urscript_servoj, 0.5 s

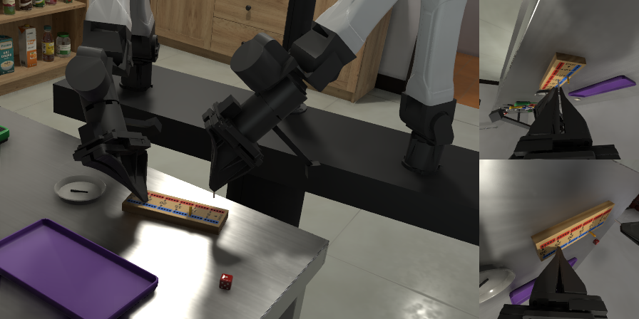R joints 21 19 133 -11 66 34, 384 -77 26, 39 58 -71, -7 79 61, 0. L joints 41 8 132 -2 79 -12, 342 28 61, 38 -57 -73, 83 55 0, 3. Camera 1112 354 533, -83 -32 -45, -41 91 11
servoj([0.3712, 0.3322, 2.3275, -0.1999, 1.1596, 0.5909]) # right
rq_move(255) # right
servoj([0.7077, 0.1463, 2.3014, -0.0360, 1.3850, -0.2052]) # left
rq_move(245) # left

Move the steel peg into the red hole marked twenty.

servoj([0.7978, 0.2797, 2.1352, -0.0335, 1.4461, -0.1388]) # left
rq_move(255) # left
